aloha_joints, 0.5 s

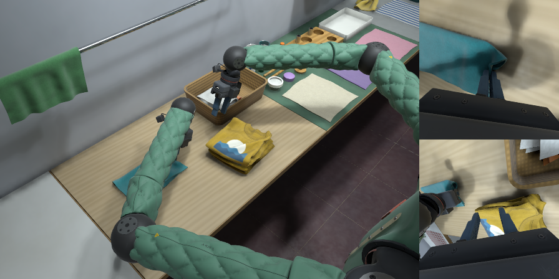R joints 85 44 -84 99 98 -76 54, 818 -134 150, 0 34 -94, 0 -94 -34, 43. L joints 75 23 -82 84 67 -105 59, 857 71 19, 0 30 -95, 0 -95 -30, 4. Torso joints 613. Base. Camera 144 620 1027, 48 -51 -71, -71 -70 2
[1.305, 0.410, -1.432, 1.473, 1.162, -1.831, 1.022, 0.04, 1.480, 0.761, -1.462, 1.720, 1.705, -1.335, 0.939, 0.39, 0.613, 0.000, 0.000, 0.000]

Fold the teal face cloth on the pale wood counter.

[1.327, 0.494, -1.390, 1.537, 1.245, -1.769, 1.002, 0.00, 1.481, 0.762, -1.461, 1.721, 1.706, -1.335, 0.940, 0.39, 0.613, 0.000, 0.000, 0.000]
